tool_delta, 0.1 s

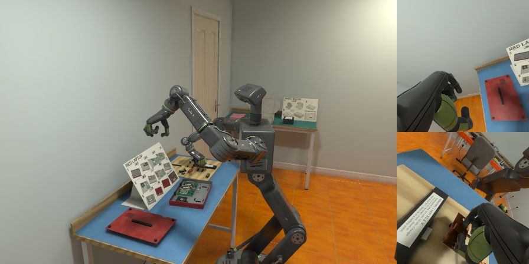R 8 833 1881, 3 100 -1, 92 -3 -39, 4, tips 19 34 107, 18 60 108, 7 44 63, -10 42 56, -22 42 51. L -184 372 1160, 1 100 -1, 100 -1 -2, 18, tips 17 -23 106, 17 -70 108, 6 -43 74, -10 -40 66, -22 -39 60. Base. Camera 877, 0 29 96, 100 0 0

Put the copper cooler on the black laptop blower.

R500500499500500500496t502524482i506477482m500500500r500501500l500500500 L500500500500500500501t500500501i500500500m500500500r500500500l500500500
